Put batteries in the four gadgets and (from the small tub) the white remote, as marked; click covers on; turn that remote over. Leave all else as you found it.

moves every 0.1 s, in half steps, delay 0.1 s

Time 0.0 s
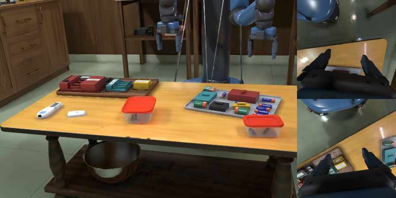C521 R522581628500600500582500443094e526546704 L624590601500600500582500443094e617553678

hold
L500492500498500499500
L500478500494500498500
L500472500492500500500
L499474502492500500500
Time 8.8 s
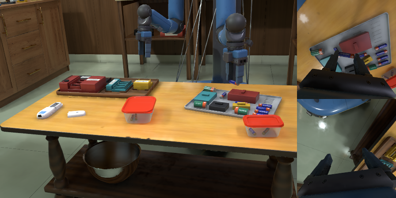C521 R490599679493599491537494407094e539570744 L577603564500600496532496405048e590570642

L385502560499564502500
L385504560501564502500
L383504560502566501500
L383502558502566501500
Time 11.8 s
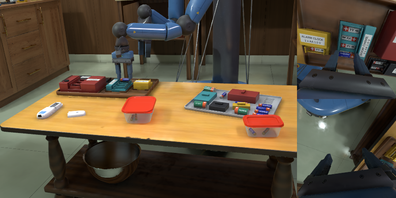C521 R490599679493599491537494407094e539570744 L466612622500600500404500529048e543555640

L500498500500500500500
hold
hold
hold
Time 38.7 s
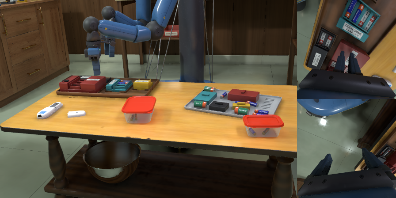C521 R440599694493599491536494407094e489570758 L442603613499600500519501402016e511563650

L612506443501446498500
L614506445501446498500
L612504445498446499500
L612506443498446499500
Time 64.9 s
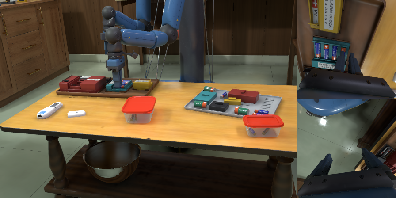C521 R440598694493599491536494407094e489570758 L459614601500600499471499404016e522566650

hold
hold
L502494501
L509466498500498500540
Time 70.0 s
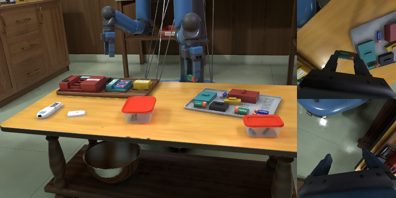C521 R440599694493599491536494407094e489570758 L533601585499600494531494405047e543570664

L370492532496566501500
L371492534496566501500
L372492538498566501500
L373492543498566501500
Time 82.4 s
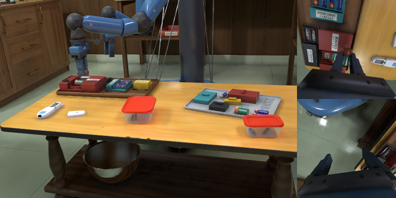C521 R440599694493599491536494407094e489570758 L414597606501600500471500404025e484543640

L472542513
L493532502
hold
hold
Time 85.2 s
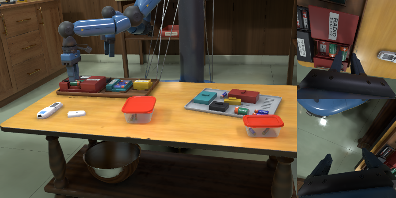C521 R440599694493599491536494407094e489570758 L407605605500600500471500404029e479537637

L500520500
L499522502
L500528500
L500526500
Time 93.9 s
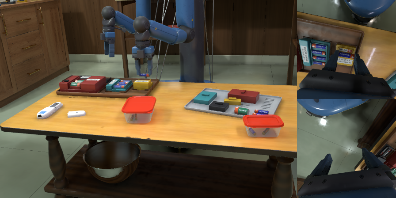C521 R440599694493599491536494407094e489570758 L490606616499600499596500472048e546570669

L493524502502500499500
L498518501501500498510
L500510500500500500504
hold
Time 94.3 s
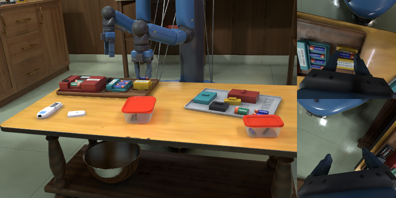C521 R440599694493599491536494407094e489570758 L489611616501600500596499472048e546570669

hold
hold
hold
hold
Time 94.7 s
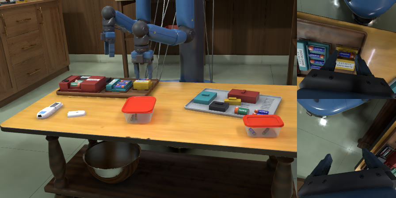C521 R440599694493599491536494407094e489570758 L489611616500600500596500472052e546570669

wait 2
L500490500
L500482500500500500468
hold
L501496502
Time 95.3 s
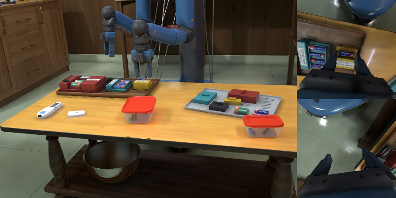C521 R440599694493599491536494407094e489570758 L489609616500600500596500472052e545570669

L501500502
L501502502
L501508502
L501514502
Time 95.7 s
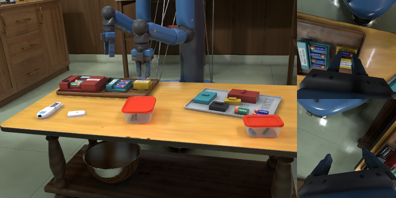C521 R440599694493599491536494407094e489570758 L489609617500600500596500472020e546570669

L500520500
L500522500
L500524500
L499524502
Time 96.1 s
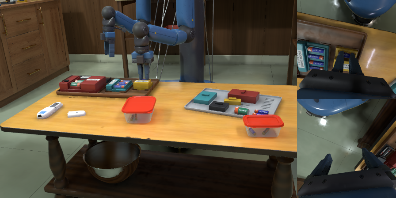C521 R440598694493599491536494407094e489570758 L489612617500600500596500472020e546570670

L501524502
hold
hold
hold
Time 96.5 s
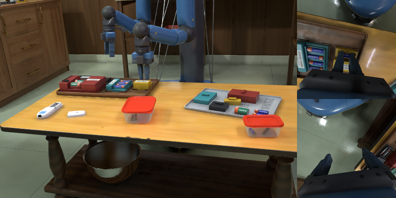C521 R440599694493599491536494407094e489570758 L489612617500600499596500472020e547570670

R499470498495500505500 L502494501500500500500
R499442498487500509500 L502458501497500503500
R500434500484500512500 L500408500488500515500
R501440502484500512500 L499382502479500523500
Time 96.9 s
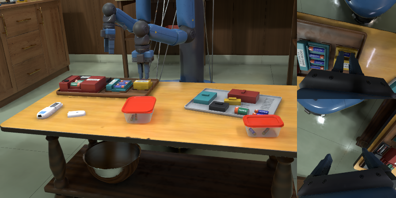C521 R440591694488598485537490408094e490570759 L489606617497600497596502472020e548570671

R502464501490500508500 L499394502480500522500
R500488500 L500424500483500516500
L499460498
L500486500497500503500
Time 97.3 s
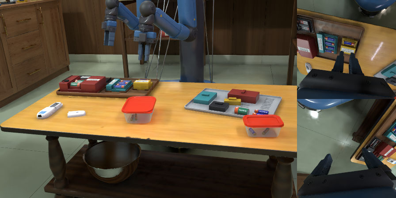C521 R440584694484596479537486408094e491570760 L490586617483597484595512471020e550570673

L500498500
hold
B499501499
B494504493
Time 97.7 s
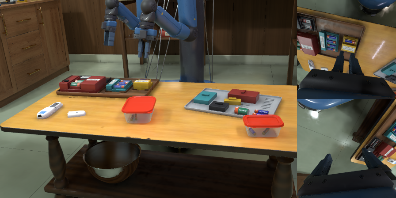C521 R440584694484596479537486408094e491570760 L490586617482597483595512471020e550570673

B486511482
B476520469
B468527459
B463530453
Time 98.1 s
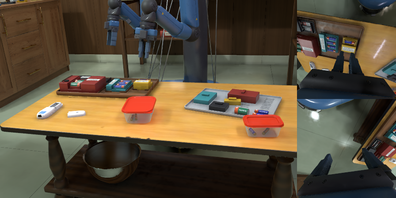C521 R447584699483596480531486406094e506570761 L491586619481597484593512464020e558570670

B463531452
B466529455
B471525461
B478518471
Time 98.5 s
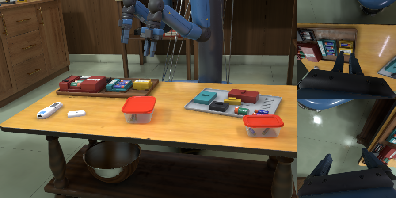C521 R465584707480596483517486403094e531570761 L498586621479597487587513452020e570570663

B488510484
hold
hold
hold
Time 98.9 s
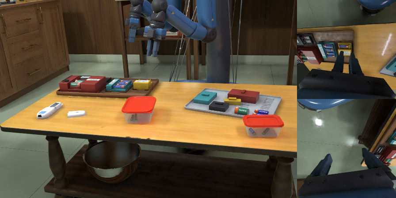C521 R470584709479596483513486402094e536570760 L499586621479597488585512448020e572570661

hold
hold
hold
hold
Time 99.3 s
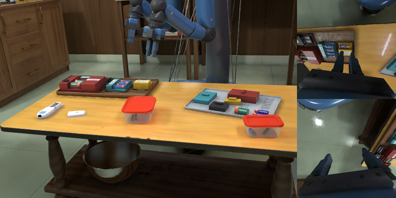C521 R470584709479596483513486402094e536570760 L499586621479597488585512448020e572570661

hold
hold
R500508500e500508500 L500508500e500508500
R500524500e500524500 L500524500e500524500
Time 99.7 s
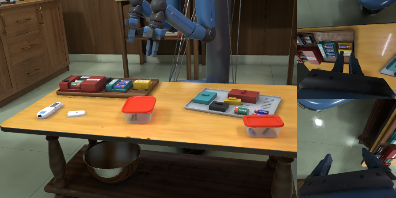C521 R470584709479596483513486402094e536571760 L499586621478597488585513448020e572570661

R500540500e502538501 L500540500e502538501
R500548500e503542503 L500548500e503542503
R500548500e503542503 L500548500e503540503
R500544500e502540501 L500542500e502540501
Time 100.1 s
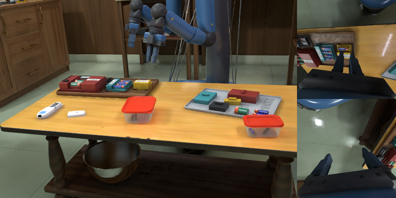C521 R470594709479596484513486402094e536579760 L499595621479597488585512448020e573579662

R500532500e497540497 L500532500e496540499
R500516500e495530495 L500516500e493530496
hold
hold
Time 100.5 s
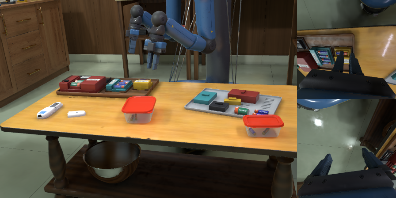C521 R470600709479596483513486402094e536585760 L499601621479597488585512448020e572585661

hold
hold
L521502475499500498538
L542504443497500497500
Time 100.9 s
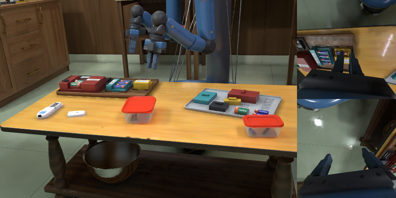C521 R470599709479596483513486402094e536585760 L499601621479597488585512448020e572585662

L549508403495500497500
L551510377493502494500
R500500500 L576508386494502492500
L600508411494500490500
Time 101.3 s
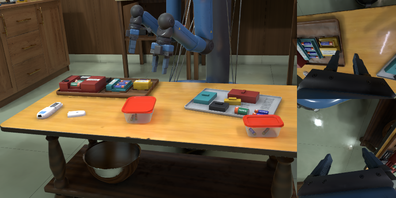C521 R470599709479596483513486402094e536585760 L511603599482597485584508447056e566585660

L603508416494500490500
L593508409495502488500
L587510399497502489500
L585510396499500489500
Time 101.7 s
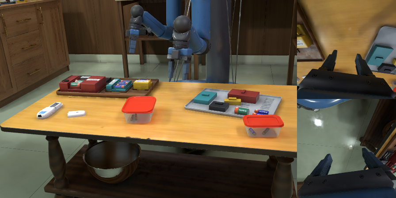C521 R470599709479596483513486402094e536585760 L532604580488598483584500446058e562585654

L585508396501500488500
L584506396503500488500
L582508394506502491500
L582508394510502492500
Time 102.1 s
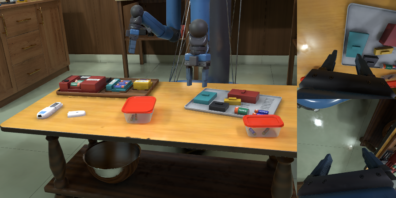C521 R470599709479596483513486402094e536585760 L550607557495599485584496445058e561583634

L584508396514502493500
L583506398516502494500
L581506397512502495500
L578506401507502498500
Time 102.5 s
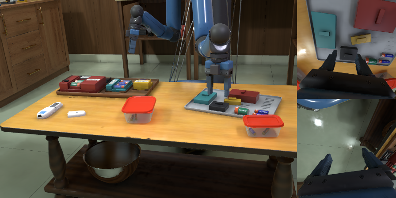C521 R470599709479596483513486402094e536585760 L567609534499600496583499444058e566573610

L563504418504500499500
L545500441502500499500
L523500469
hold
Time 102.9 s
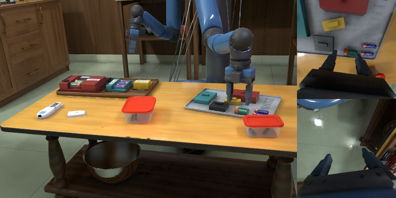C521 R470599709479596483513486402094e536585760 L579610519500600500582501443058e570563597

L501498498
hold
hold
L500500500
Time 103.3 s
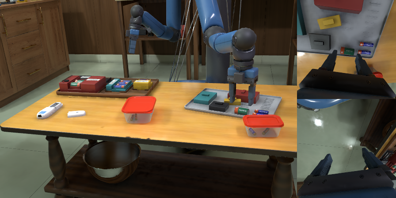C521 R470599709479596483513486402094e536585760 L580610519500600500582500443058e570563597

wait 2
L502514501
L504530499
L504532499
L502524501
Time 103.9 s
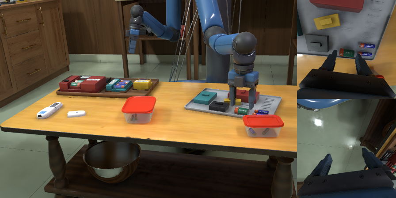C521 R470599709479596483513486402094e536585760 L580615518500600500582500443058e571563597

hold
L500502500
L500500500500500500460
L500500500500500500460
L500500500500500500460
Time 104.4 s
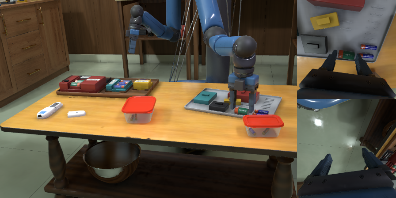C521 R470599709479596483513486402094e536585760 L581616519500600500582500443058e571563598

L500500500500500500460
L500500500500500500490
L500500500500500500490
L500500500500500500490
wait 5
L500468500
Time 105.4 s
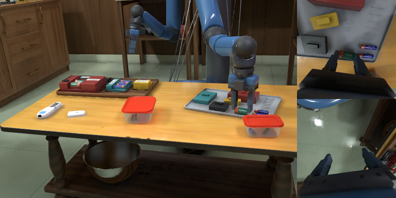C521 R470599709479596483513486402094e536585760 L581616518500600500582500443047e571563598

L493438504500504500500
L460438525500520500500
L423456550500538500500
L400474564490548497500
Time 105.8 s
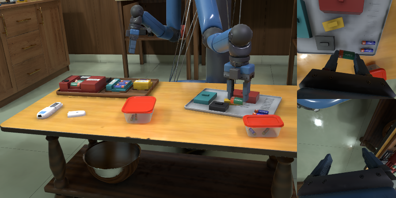C521 R470599709479596484513486402094e536585760 L572605524500600499573499432047e567567601

L390486570482552497500
L389490574480554499500
L388490572484554500500
L385492567488554499500
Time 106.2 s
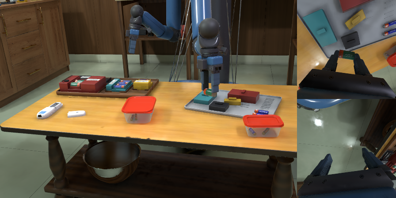C521 R470599709479596484513486402094e536585760 L545602541498599484536486408047e558577620

L382492562490556499500
L379492557492556500500
L378492553494554498500
L378492553494554498500
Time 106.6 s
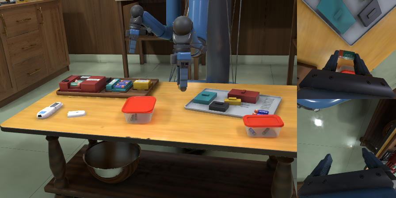C521 R470599709479596484513486402094e536585760 L522600552493598481501481402047e552580629

L381492559496554499500
L383492566496552499500
L388492572496552499500
L392492579496552499500
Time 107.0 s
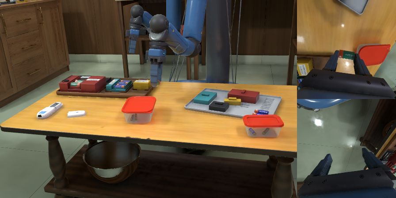C521 R470599709479596484513486402094e536585760 L497598566487597481463478410047e546581633

L397492584496552499500
L400494587496554499500
L400494587496554499500
L397492584499554498500
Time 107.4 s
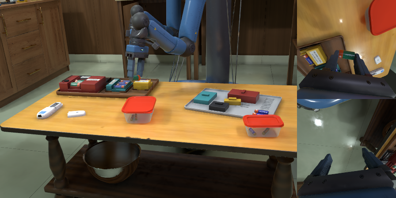C521 R470599709479596484513486402094e536585760 L475597585482597484430476432047e540580638

L394492579499554496500
L391492576498554493500
L389492574498554491500
L387492574501554488500
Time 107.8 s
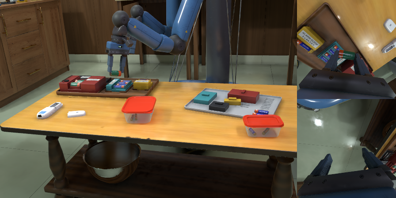C521 R470599709479596484513486402094e536585760 L449595604483598491406481471047e526575638

L388492572504554485500
L395492567506550479500
L403492561507546475500
L405496560505546481500
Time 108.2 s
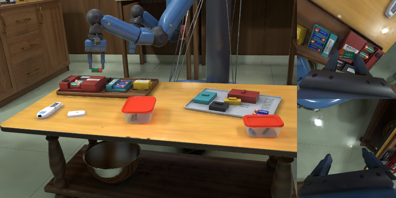C521 R470599709479596484513486402094e536585760 L429594617497600499400497503047e504561639

L403506561502546492500
L426522546500536500500
L460540525499520502500
L486538507
